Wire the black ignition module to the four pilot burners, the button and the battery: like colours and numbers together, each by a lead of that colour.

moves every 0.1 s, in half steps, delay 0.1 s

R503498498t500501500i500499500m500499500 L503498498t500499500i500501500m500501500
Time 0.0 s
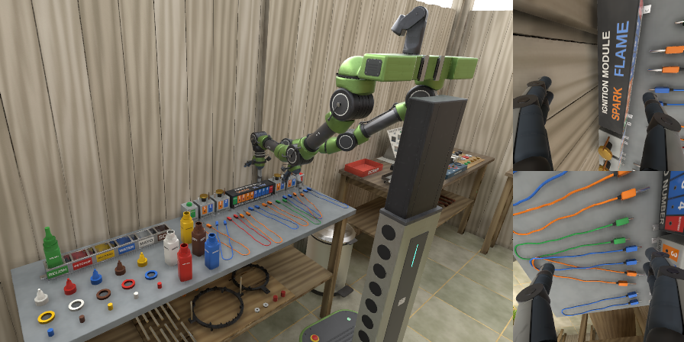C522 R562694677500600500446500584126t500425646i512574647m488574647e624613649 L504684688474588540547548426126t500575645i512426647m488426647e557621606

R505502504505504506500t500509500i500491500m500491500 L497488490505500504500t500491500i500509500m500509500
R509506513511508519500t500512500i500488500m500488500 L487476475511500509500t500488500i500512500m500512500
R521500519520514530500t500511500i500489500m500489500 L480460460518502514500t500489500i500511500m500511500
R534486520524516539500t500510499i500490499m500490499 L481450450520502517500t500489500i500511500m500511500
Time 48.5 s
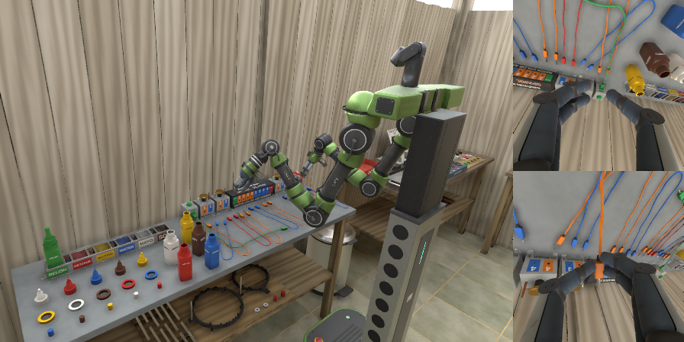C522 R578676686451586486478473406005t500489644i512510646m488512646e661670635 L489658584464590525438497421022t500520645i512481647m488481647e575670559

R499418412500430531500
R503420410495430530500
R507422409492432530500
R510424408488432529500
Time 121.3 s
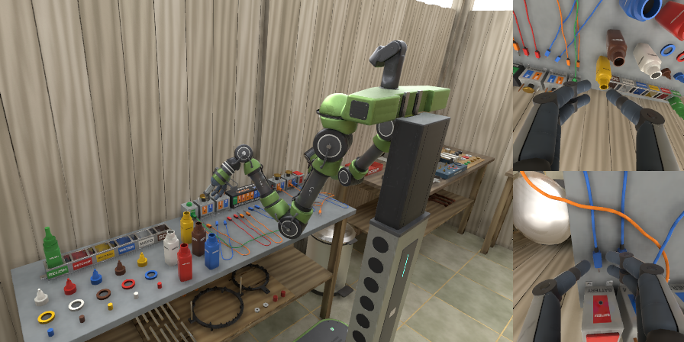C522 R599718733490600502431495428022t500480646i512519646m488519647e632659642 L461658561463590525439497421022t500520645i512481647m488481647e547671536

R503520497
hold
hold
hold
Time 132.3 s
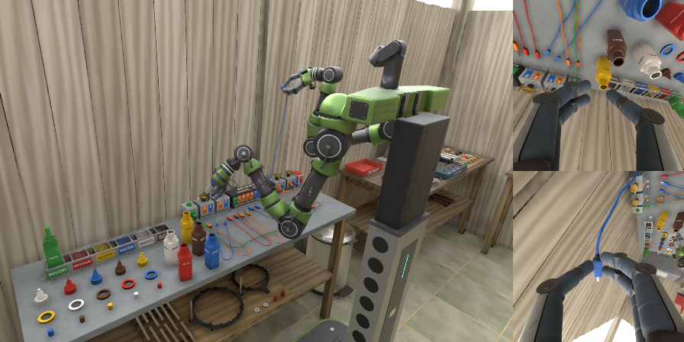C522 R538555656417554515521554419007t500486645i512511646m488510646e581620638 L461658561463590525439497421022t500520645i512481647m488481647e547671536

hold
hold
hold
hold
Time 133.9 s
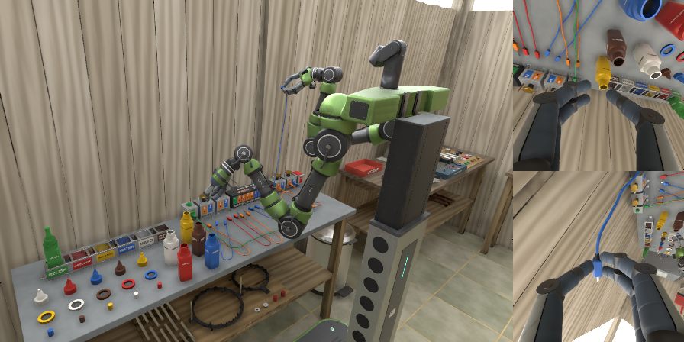C522 R538555656417554515521554419007t500486645i512511646m488510646e581620638 L461658561463590525439497421022t500520645i512481647m488481647e547671536

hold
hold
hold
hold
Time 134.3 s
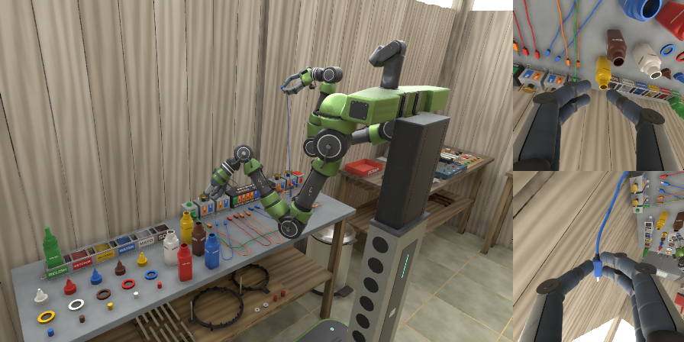C522 R538555656417554515521554419007t500486645i512511646m488510646e581620638 L461658561463590525439497421022t500520645i512481647m488481647e547671536

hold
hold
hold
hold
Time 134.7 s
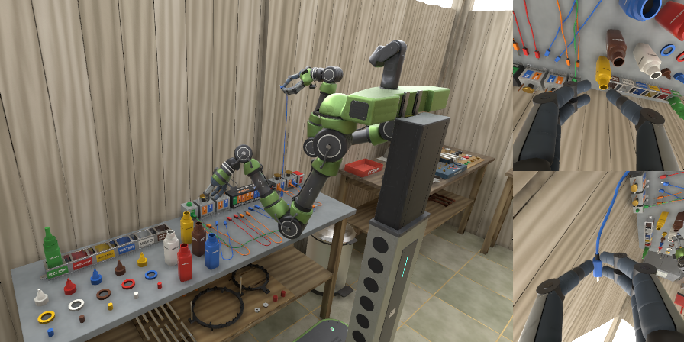C522 R538555656417554515521554419007t500486645i512511646m488510646e581620638 L461658561463590525439497421022t500520645i512481647m488481647e547671536

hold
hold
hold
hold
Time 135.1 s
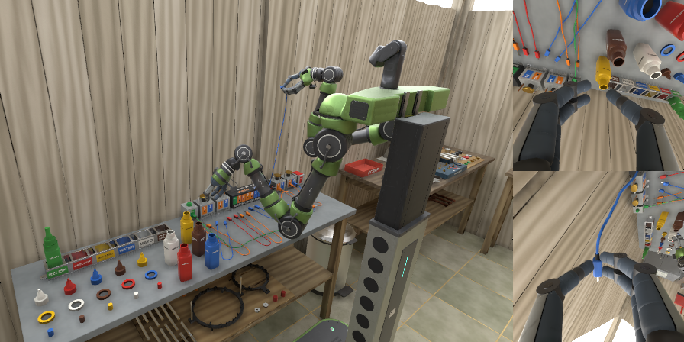C522 R538555656417554515521554419007t500486645i512511646m488510646e581620638 L461658561463590525439497421022t500520645i512481647m488481647e547671536

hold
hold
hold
R508518499493486502500
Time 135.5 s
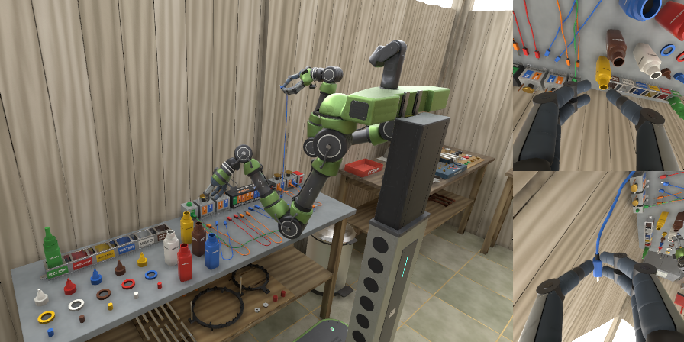C522 R538555656417554515521554419007t500486645i512511646m488510646e581620638 L461658561463590525439497421022t500520645i512481647m488481647e547671536

R514538499485470503500
R527568497472454502500
R542584489460444500500t500517492i500484492m500486494
R558598473452442498500t500520491i500482492m500484493
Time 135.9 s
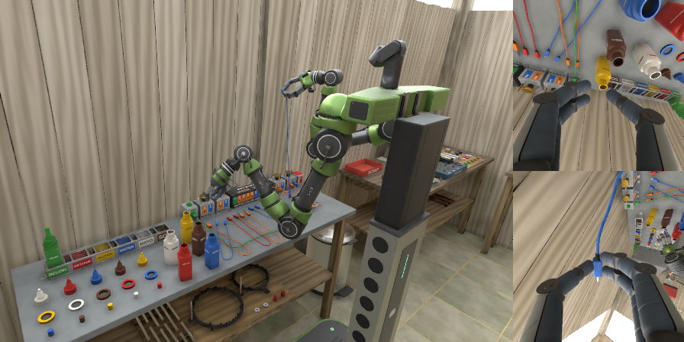C522 R540563655416554494535546419007t500486645i512511646m488510646e593628648 L461658560463590525439497421022t500520645i512481647m488481647e547671536

R571600458446446495500t500522489i500480490m500482492
R579602449441452494500t500523488i500479489m500481491
R583602447440458493500
R584606451440466490500
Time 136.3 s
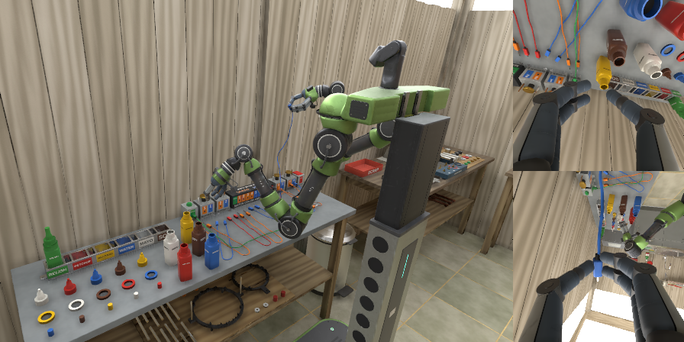C522 R552581648426547452561519423007t500486644i512511646m488510646e614645651 L461658561463590525439497421022t500520645i512481647m488481647e547671536

R585608457440474490500
R586614468440486487500
R584616480444496486500
R579618500452510482500
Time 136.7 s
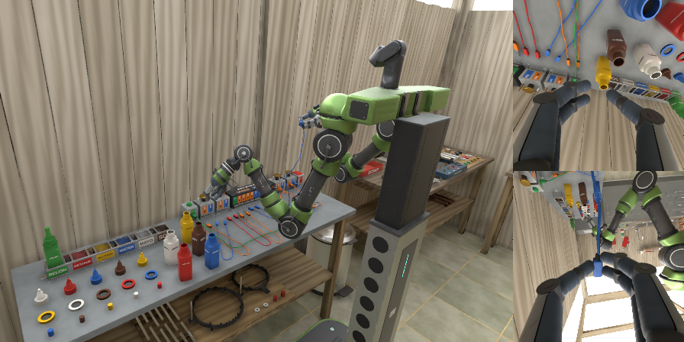C522 R566600641436529429571488431007t500486644i512511646m488510646e634663637 L461658561463590525439497421022t500520645i512481647m488481647e547671536

R574616519462524480500
R564614542473536476500
R554612557481542473500
R542610571488546468500
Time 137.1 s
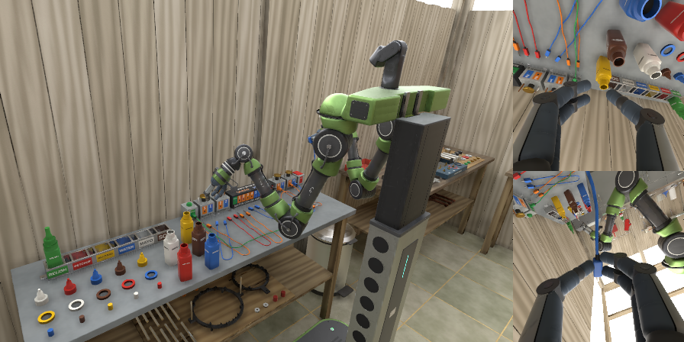C522 R579622647426522436554462425007t500486644i512511646m488510646e648671619 L461658561463590525439497421022t500520645i512481647m488481647e547670536

R530608579492548467500
R513604586495548466500
R498602588496548465500
R486598589497546463500
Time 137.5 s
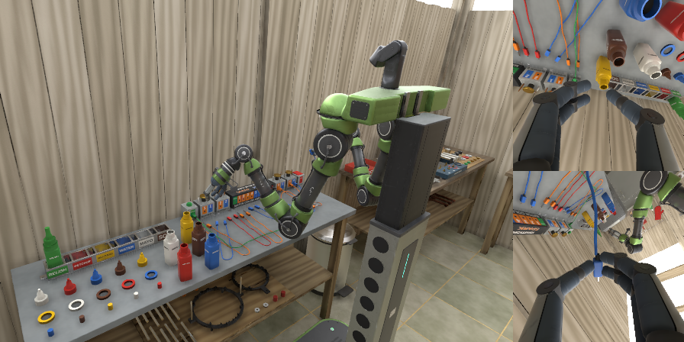C522 R582639660417533454526451417007t500486644i512511646m488510646e651673612 L461658561463590525439497421022t500520645i512481647m488481647e547670536

R479596588497544461500
R475594587500540460500
R472592581500534460500
R470590574501528459500
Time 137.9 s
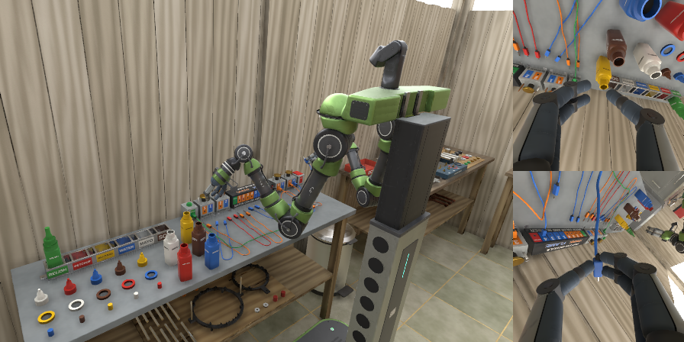C522 R579657676418551475493447416007t500486644i512511646m488510646e648673613 L461658561463590525439497421022t500520645i512481647m488481647e547670536

R469590569501524459500
R469588563503520457500
R469588558501518456500
R467586556500518455500
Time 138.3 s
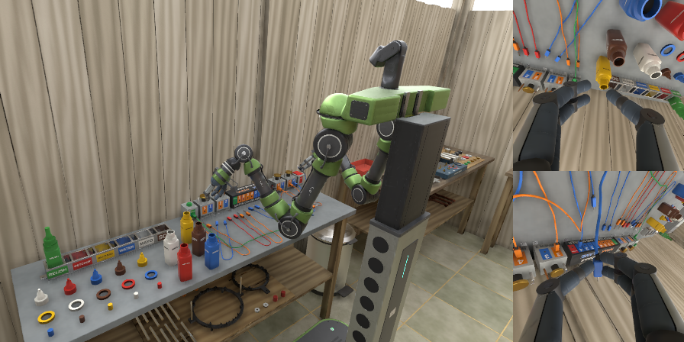C522 R574674688431570485468452418007t500486644i512511646m488510646e642671619 L461658561463590525439497421022t500520645i512481647m488481647e547670536

R467586556497518455500
R469586558494518455500
R469586558493518457500
R470586556489520458500
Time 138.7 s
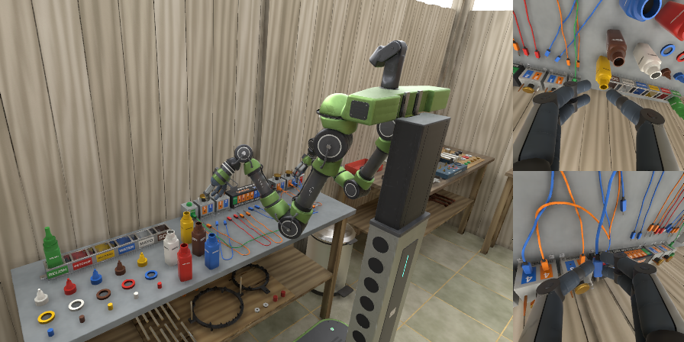C522 R568690699451587489448461424007t500486644i512511646m488510646e632666628 L461658561463590525439497421022t500520645i512481647m488481647e547671536

R470586553489520461500
R472580547489516470500
R476572540493510478500
R482560530496506489500
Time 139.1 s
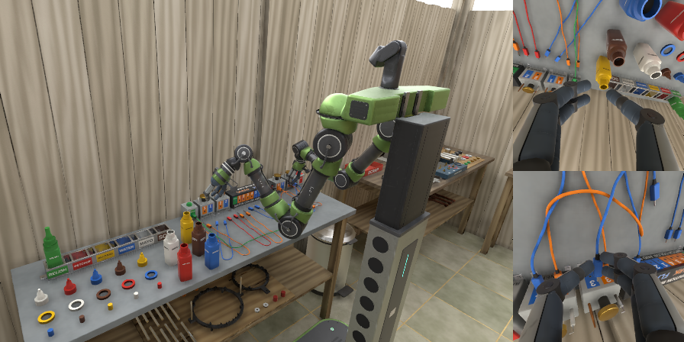C522 R563705708470594487433469433007t500486644i512511646m488510646e621658638 L461658561463590525439497421022t500520645i512481647m488481647e547671536

R489548519
R495528509
R499512504t500520491i500481491m500483492
Rt500515494i500485493m500487494
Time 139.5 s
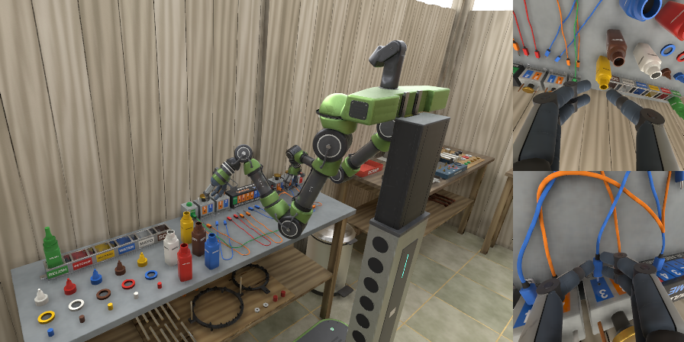C522 R561713712473595486431471434007t500486644i512511646m488510646e619655641 L461658561463590525439497421022t500520645i512481647m488481647e547671535

hold
R501498498
hold
hold
R501498496
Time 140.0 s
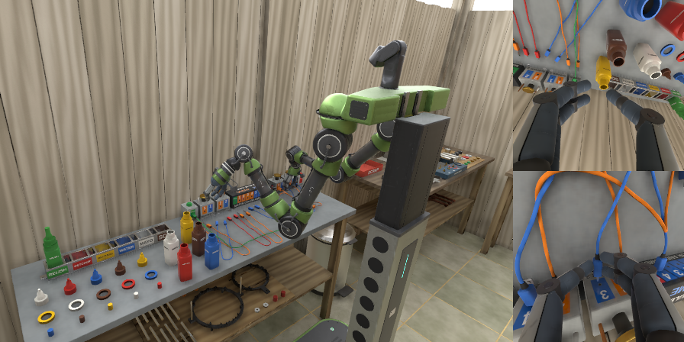C522 R560713712473595487431471434007t500486645i512511646m488510646e619655641 L461658561463590525439497421022t500520645i512481647m488481647e547671536

hold
hold
hold
R495498503502498501500
R488498508
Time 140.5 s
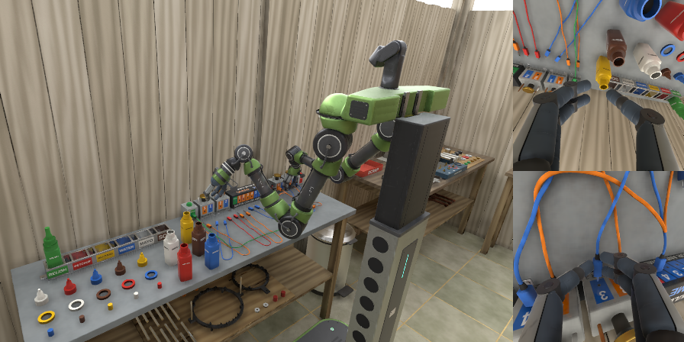C522 R560713712473595487431471434007t500486645i512511646m488510646e619655641 L461658561463590525439497421022t500520645i512481647m488481647e547671536

R483498514502496501500
R484500515
R484498518
R486498519t500518491i500486494m500486494
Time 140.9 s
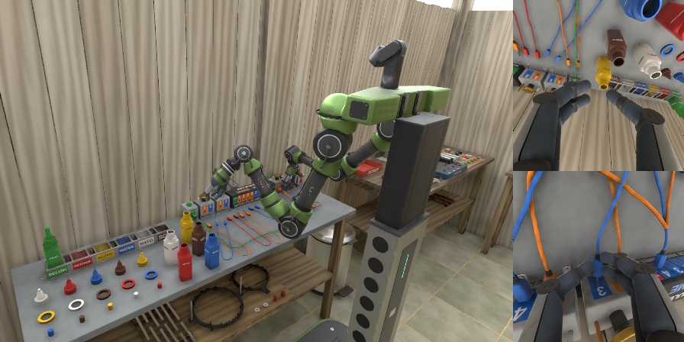C522 R557713714472595486432471433007t500486644i512510646m488510646e616652643 L461658561463590525439497421022t500520645i512481647m488481647e547671536

R484496521t500521490i500484493m500484493
R482496524t500523488i500482492m500482492
R483498522t500524487i500481491m500481491
R487498518
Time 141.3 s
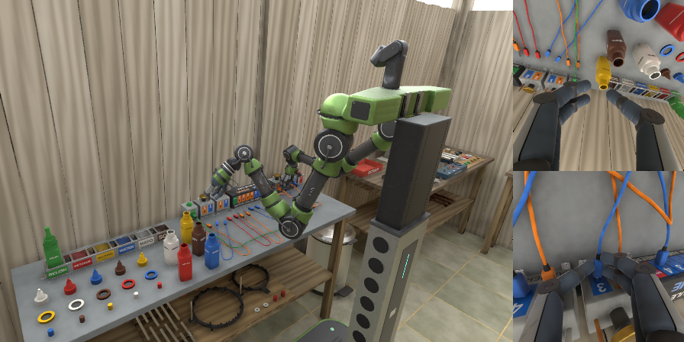C522 R556713716473595486432471433006t500487644i512511646m488510646e614648646 L462658560463590525439497421022t500520645i512481647m488481647e547670536

R496498505
R504496495
R505498494
R502498494502502501500
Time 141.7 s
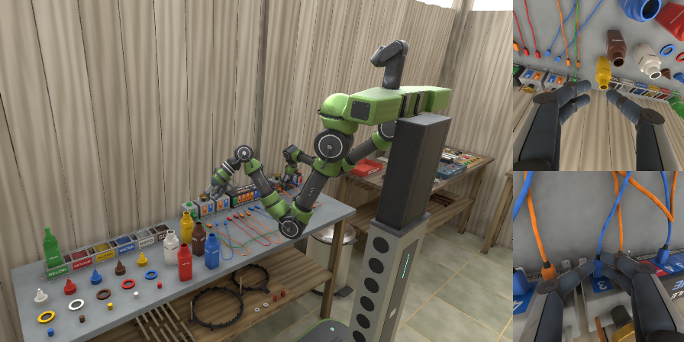C522 R556713716473595486432471432006t500487644i512510646m488511646e615650645 L461658561463590525439497421022t500520645i512481647m488481647e547670536

hold
hold
R501498496
Rt500523488m500481491
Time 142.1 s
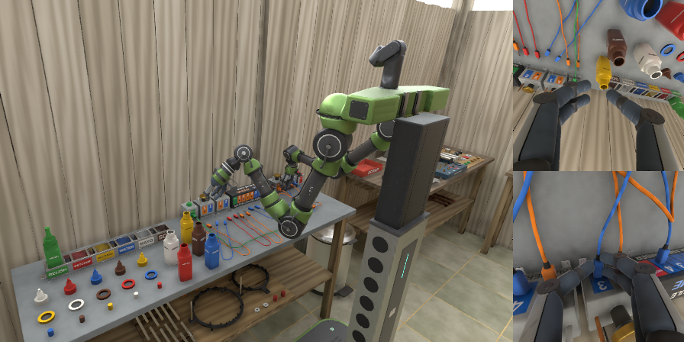C522 R556713716472595487432471433006t500487644i512510646m488511646e616651644 L461658561463590525439497421022t500520645i512481647m488481647e547671536

Rt500516492i500488494m500487494
Rt500503499i500499499m500499499
Rt500494502i500508501m500507501
Rt500493502i500509501m500509501
Rt500493501i500509501m500509500
Ri500504500m500504500
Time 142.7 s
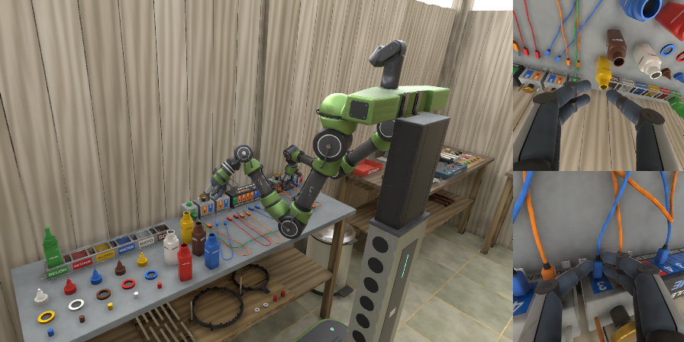C522 R556713715472595487432471433021t500480646i512518646m488518647e616651644 L461658561463590525439497421022t500520645i512481647m488481647e547671535

Rt500499500i500501500m500501500
R504494498t500501500
R510480498
R518462494
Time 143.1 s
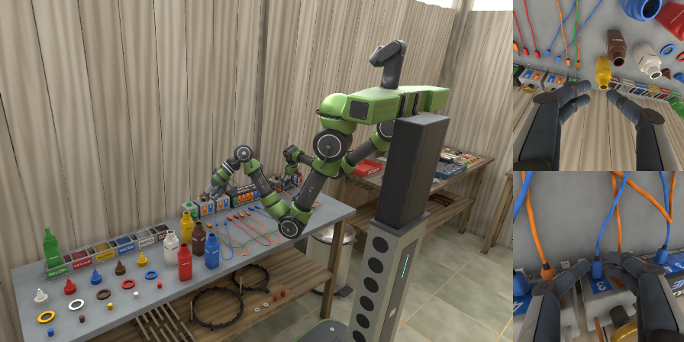C522 R557712715472595487432471433023t500479645i512519646m488520647e616651644 L461658561463590525439497421022t500520645i512481647m488481647e547671535

R525438490
R526418485
R519402487
R509396492
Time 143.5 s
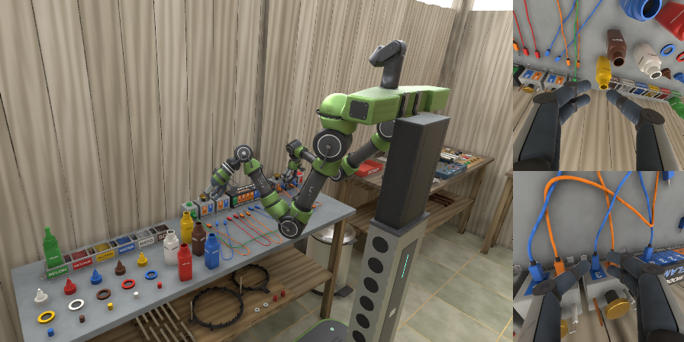C522 R561700713472595487432471433022t500480645i512519646m488520647e618654642 L461658561463590525439497421022t500520645i512481647m488481647e547671536

R503396497
R500404500
R501424498
R501444498
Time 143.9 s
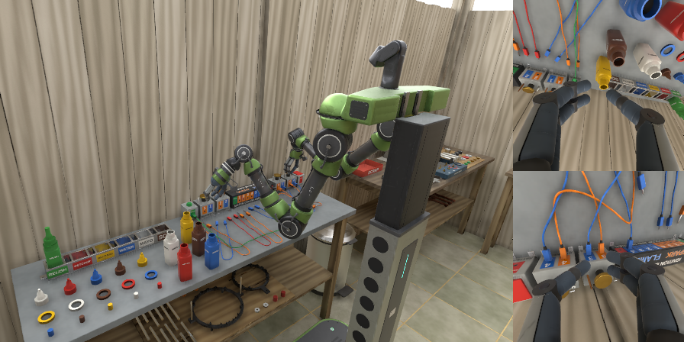C522 R561682713472595487432471433022t500480645i512519646m488520647e617651644 L461658561463590525439497421022t500520645i512481647m488481647e547671536

R501468498
hold
hold
hold
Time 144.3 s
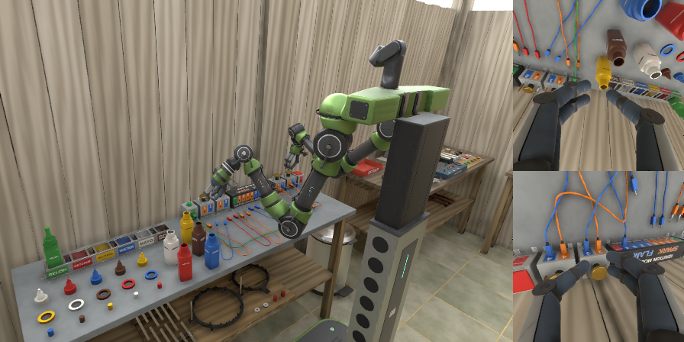C522 R561679713472595487432471433022t500480645i512519646m488520647e616650645 L461658561463590525439497421022t500520645i512481647m488481647e547671536

B501501500
B505508499
B512519497
B521532495
B528542494
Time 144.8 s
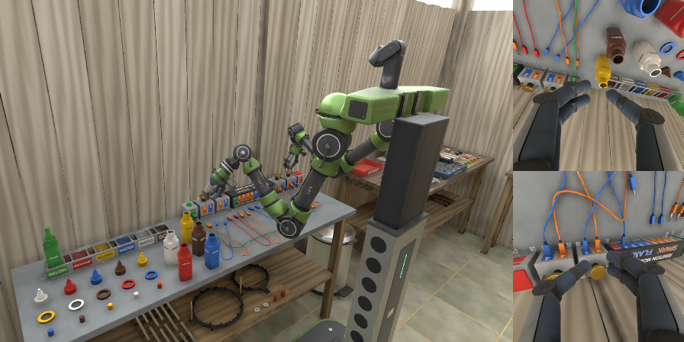C522 R557679713471595487432470433022t500480645i512519646m488520647e608650644 L457657561463589525438496421022t500520645i512481647m488481647e538670535

B531547493
B530545493
B525538494
B518527496
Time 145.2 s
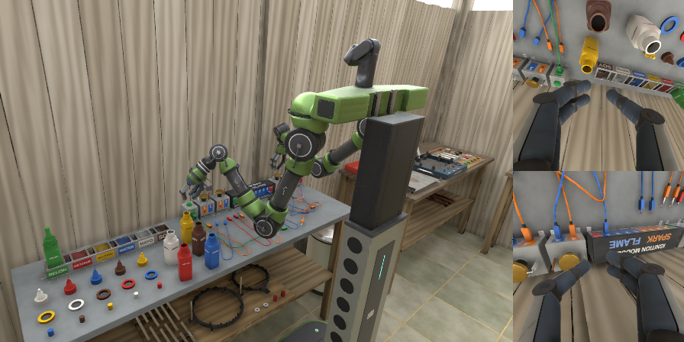C522 R534680711472595488430471435022t500480645i512519646m488520647e587650642 L431659561465590526437497423022t500520645i512481647m488481647e516671534

R518496500 B508513498
hold
hold
hold
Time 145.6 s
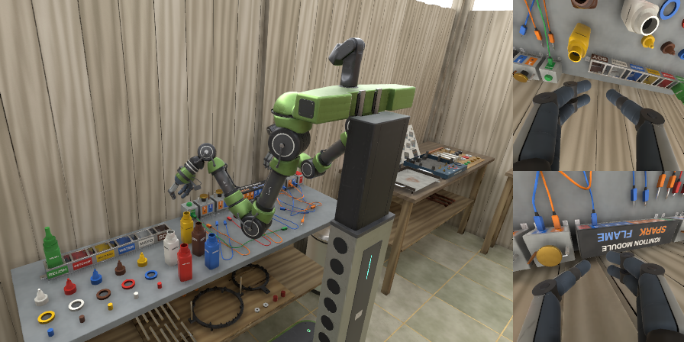C522 R531679711472595488430471435022t500480645i512519646m488520647e585651641 L427658561464590526436497423022t500520645i512481647m488481647e512671534

hold
hold
hold
hold
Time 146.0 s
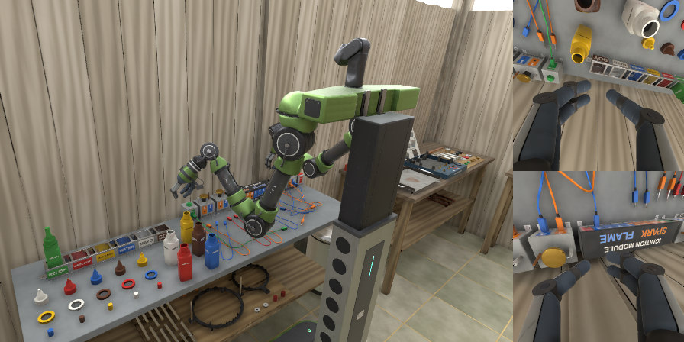C522 R531680711472595488430471435022t500480645i512519646m488520647e584650641 L427658562464590526436497423022t500520645i512481647m488481647e512671534

hold
hold
hold
hold
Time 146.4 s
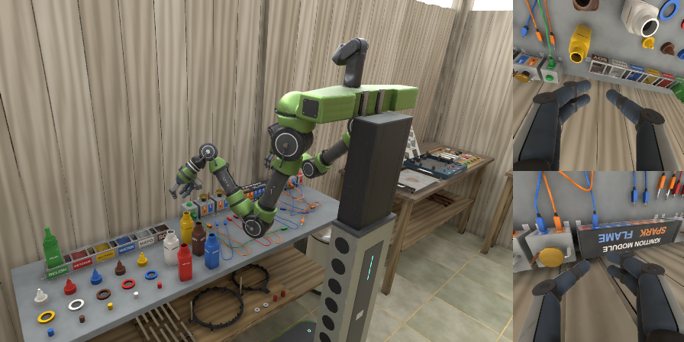C522 R531679711472595488430471435022t500480645i512519646m488520647e584650641 L427658561464590526436497423022t500520645i512481647m488481647e512671534

hold
R505506484501496498500
R515514466503490497500
R526528439505484494500
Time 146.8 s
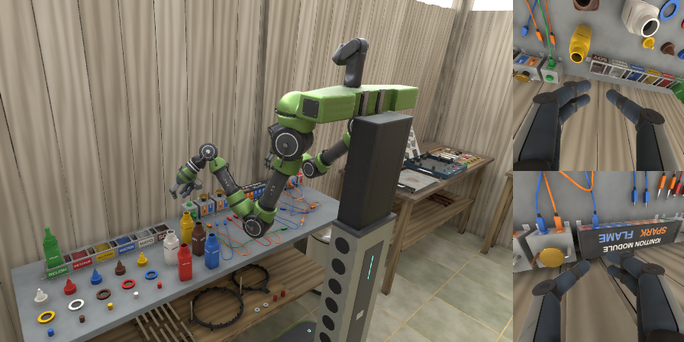C522 R531680710472595488430471434022t500480645i512519646m488520647e585652639 L427658562464590526436497423022t500520645i512481647m488481647e512671534

R536538421509478492500
R541548405510474490500
R543552396510472490500
R543554393510470490500
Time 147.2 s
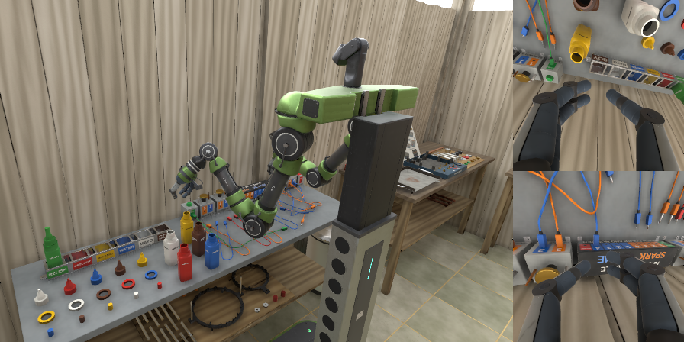C522 R537687696479597490439478424022t500480645i512519646m488520647e592663625 L427658561464590526436497423022t500520645i512481647m488481647e512671534

R544556392512470489500
R544556392513470490500
R546554393512472492500
R541548405511474493500
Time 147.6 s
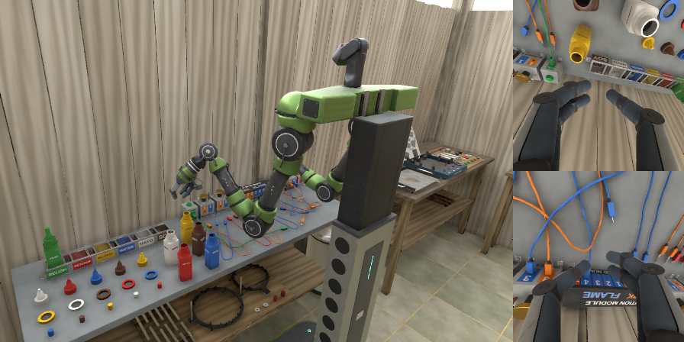C522 R545697677486599494453488413022t500480645i512519646m488520647e605672607 L427658561464590526436497423022t500520645i512481647m488481647e512671534

R536540418509478495500
R525530441507482495500
R518520463
R510510482501494498500
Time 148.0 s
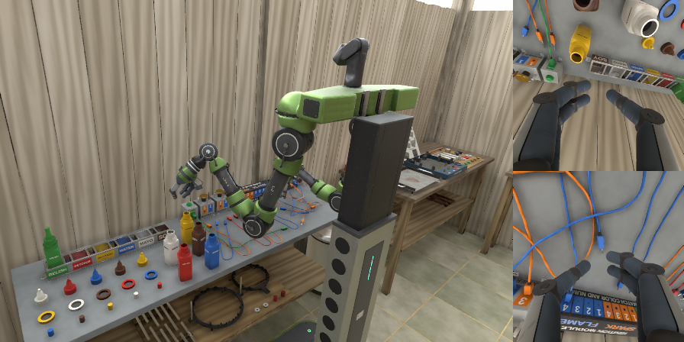C522 R551704664490599498464495407022t500480645i512519646m488520647e615674597 L427658561464590526436497423022t500520645i512481647m488481647e512670534

hold
hold
hold
hold
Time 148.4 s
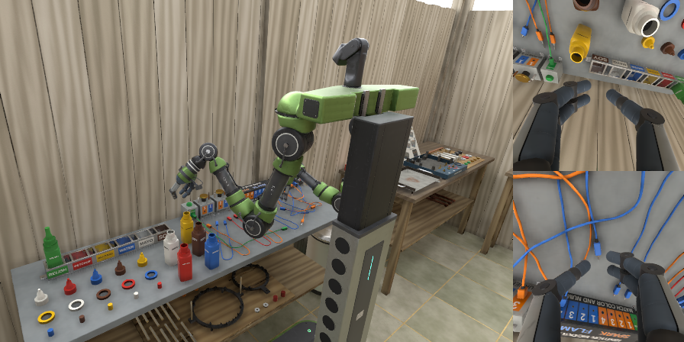C522 R551705662491600498466495406022t500480645i512519646m488520647e616674596 L427658561464590526436497423022t500520645i512481647m488481647e512670534

hold
hold
R503500500
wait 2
R499520492
R497540485
R497558482
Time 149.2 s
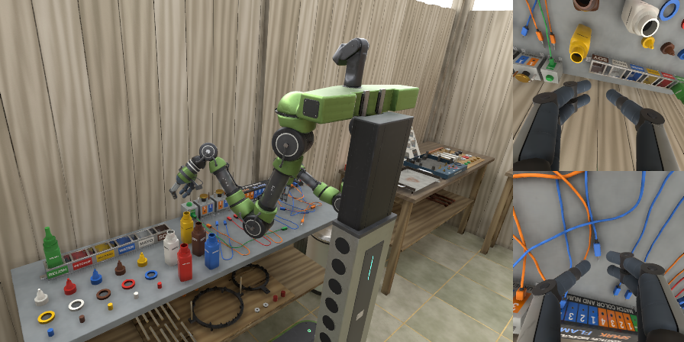C522 R551708661491600498466495406022t500480645i512519646m488520647e617674596 L427658561464590526436497423022t500520645i512481647m488481647e512670534

R499562489
R503556503
R507544513
R506536515
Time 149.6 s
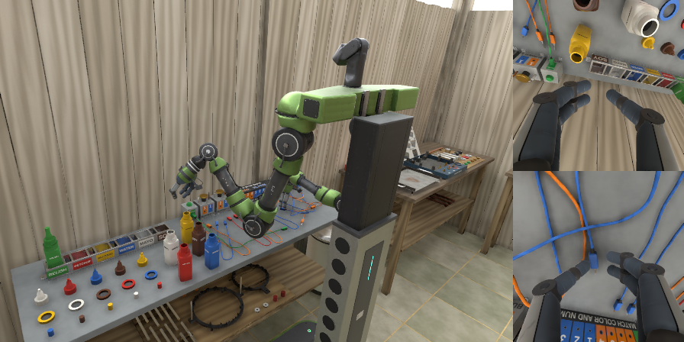C522 R551718661491600498465495406022t500480645i512519646m488520647e618675594 L427658561464590526436497423022t500520645i512481647m488481647e512670534

R505532509
R503522503
hold
hold
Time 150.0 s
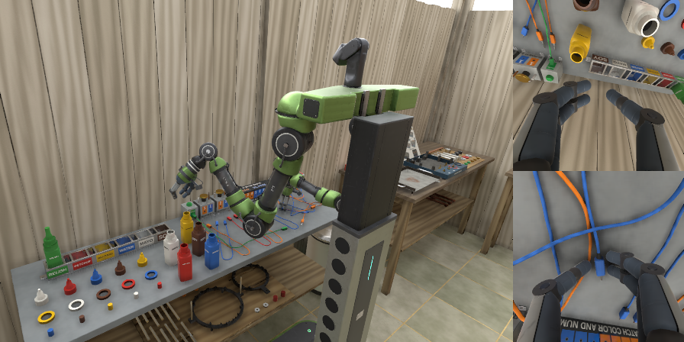C522 R551721663490600499465495406021t500481645i512519646m488520647e618675594 L427658561464590526436497423022t500520645i512481647m488481647e512670534

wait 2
Rt500501501i500497500m500497500
Rt500503501i500495500m500495500
Rt500503501m500495500
Rt500504500i500495500m500495500
